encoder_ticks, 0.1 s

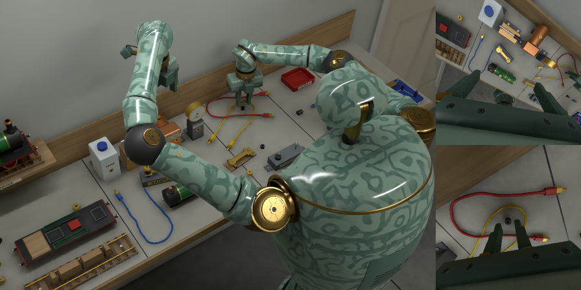R joints 97 8 -100 51 -115 98 -154, 614 -81 37, -1 0 -100, -22 -97 0, 26. L joints 138 43 -108 83 164 -130 106, 505 284 317, 0 0 -100, 35 -94 0, 110. Torso joints 299. Base. Camera -502 758 1380, 55 -37 -75, -53 -85 2
3156,2136,916,2631,740,3168,296,26,3622,2539,816,2992,3909,574,3252,110,299,0,0,2048

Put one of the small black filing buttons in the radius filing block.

3134,2130,914,2620,737,3147,302,26,3623,2540,816,2993,3909,574,3252,110,299,0,0,2048
